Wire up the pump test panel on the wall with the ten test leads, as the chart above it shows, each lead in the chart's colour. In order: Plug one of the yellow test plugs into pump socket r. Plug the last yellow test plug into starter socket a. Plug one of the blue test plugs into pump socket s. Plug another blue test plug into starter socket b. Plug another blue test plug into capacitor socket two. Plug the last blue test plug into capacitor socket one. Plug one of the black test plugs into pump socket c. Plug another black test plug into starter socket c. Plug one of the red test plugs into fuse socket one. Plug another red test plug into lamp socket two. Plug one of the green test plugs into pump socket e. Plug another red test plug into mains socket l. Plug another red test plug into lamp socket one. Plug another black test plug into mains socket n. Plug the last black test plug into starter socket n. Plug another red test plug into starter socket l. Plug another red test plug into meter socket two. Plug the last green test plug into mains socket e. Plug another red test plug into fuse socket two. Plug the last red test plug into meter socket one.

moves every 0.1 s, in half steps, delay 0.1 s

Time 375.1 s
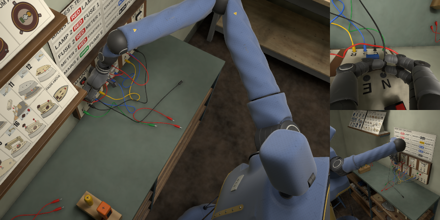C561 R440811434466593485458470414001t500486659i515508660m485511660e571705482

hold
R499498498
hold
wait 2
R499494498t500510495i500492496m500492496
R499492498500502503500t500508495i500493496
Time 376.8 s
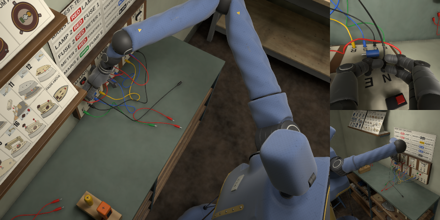C561 R439808436458590489456469416002t500485660i515508660m485511661e575706484

hold
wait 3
R497494497t500511493i500492496m500492496
R495492497501500502500t500517489i500487493m500487493
R493490498503500503500t500521485i500484490m500484490
R492488499504502505500
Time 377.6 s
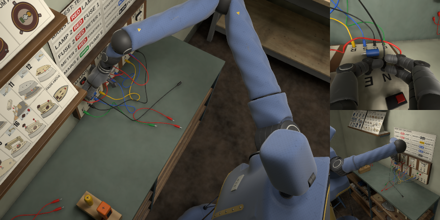C561 R439808436458590489456469416002t500484660i515508661m485510661e574706484

R489488499504502507500t500522485i500484490m500483490e503496500
R489486499505502509500
R489486499505502512500
R489488499505502512500
R489492499505502512500
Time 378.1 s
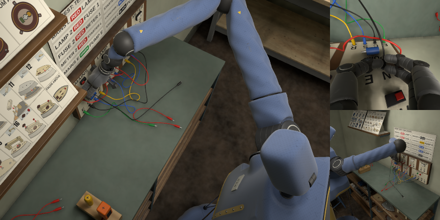C561 R438807436452588493455469416000t500485661i515508661m485500655e576706484

R487492498506502513500t500523484i500482489m500495497
R490492495506502513500
R489494496506502510500
hold
R489492496501500504500
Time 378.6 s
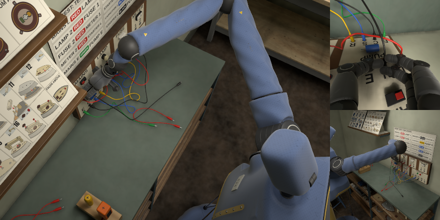C561 R437808437445584499455470416000t500485661i515508661m485498655e577707485

hold
hold
R496494495
R502496496
R503498495
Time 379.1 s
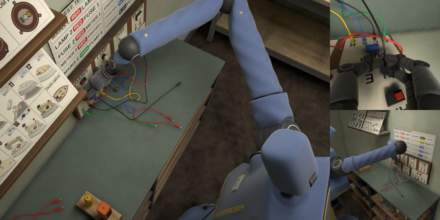C561 R437808437445583499455469416000t500486661i515508661m485498655e578707486

R503496495
hold
hold
Rt500520486i500483490m500497498
Rt500509493i500495495m500507502
Rt500496496i500508498m500514503
